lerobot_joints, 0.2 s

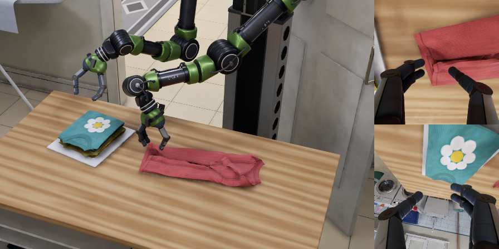R joints 15 0 119 -27 -63 -115, 581 -379 177, 59 0 -81, -31 93 -22, 54, tips 0 -36 145, 12 35 146, -12 35 147. L joints -36 43 46 -33 -113 -58, 585 -76 67, 0 0 -100, -5 100 0, 46, tips 0 32 145, 12 -31 147, -12 -31 147. Torso joints 662. Base. Camera 1895 840 1293, -70 -41 -58, -52 86 1
{"right_j1.pos": 15.1, "right_j2.pos": 0.3, "right_j3.pos": 118.9, "right_j4.pos": -26.7, "right_j5.pos": -63.0, "right_j6.pos": -114.9, "right_grip.pos": 43, "right_thumb_x.pos": 0.0, "right_thumb_y.pos": -36.2, "right_thumb_z.pos": 145.1, "right_index_x.pos": 11.5, "right_index_y.pos": 35.2, "right_index_z.pos": 146.3, "right_middle_x.pos": -11.5, "right_middle_y.pos": 35.5, "right_middle_z.pos": 146.7, "left_j1.pos": -35.8, "left_j2.pos": 43.0, "left_j3.pos": 46.0, "left_j4.pos": -33.0, "left_j5.pos": -112.8, "left_j6.pos": -58.0, "left_grip.pos": 37, "left_thumb_x.pos": 0.0, "left_thumb_y.pos": 32.1, "left_thumb_z.pos": 145.2, "left_index_x.pos": 11.5, "left_index_y.pos": -31.1, "left_index_z.pos": 146.8, "left_middle_x.pos": -11.5, "left_middle_y.pos": -31.0, "left_middle_z.pos": 146.6, "t1.pos": 661.5, "forward.pos": 0.0, "left.pos": 0.0, "turn_left.pos": 0.0}

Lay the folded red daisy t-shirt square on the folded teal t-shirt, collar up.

{"right_j1.pos": 15.1, "right_j2.pos": 0.4, "right_j3.pos": 119.0, "right_j4.pos": -26.7, "right_j5.pos": -63.2, "right_j6.pos": -115.0, "right_grip.pos": 44, "right_thumb_x.pos": 0.0, "right_thumb_y.pos": -36.5, "right_thumb_z.pos": 145.1, "right_index_x.pos": 11.5, "right_index_y.pos": 35.6, "right_index_z.pos": 146.3, "right_middle_x.pos": -11.5, "right_middle_y.pos": 35.3, "right_middle_z.pos": 146.4, "left_j1.pos": -35.8, "left_j2.pos": 43.1, "left_j3.pos": 46.1, "left_j4.pos": -33.1, "left_j5.pos": -113.0, "left_j6.pos": -58.1, "left_grip.pos": 37, "left_thumb_x.pos": 0.0, "left_thumb_y.pos": 32.4, "left_thumb_z.pos": 145.3, "left_index_x.pos": 11.5, "left_index_y.pos": -31.6, "left_index_z.pos": 146.4, "left_middle_x.pos": -11.5, "left_middle_y.pos": -31.4, "left_middle_z.pos": 146.1, "t1.pos": 640.6, "forward.pos": 0.0, "left.pos": 0.0, "turn_left.pos": 0.0}
